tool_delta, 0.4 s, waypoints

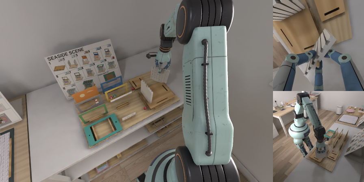R 156 582 623, 0 100 0, 38 0 92, 16, tips 0 -15 147, 14 9 147, -14 9 147. Base. Head -30 52. Camera 756, 0 79 61, 100 0 0

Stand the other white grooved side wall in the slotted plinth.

R452486501500500563485t500513494i496492497m504492497 B500500500 E500500
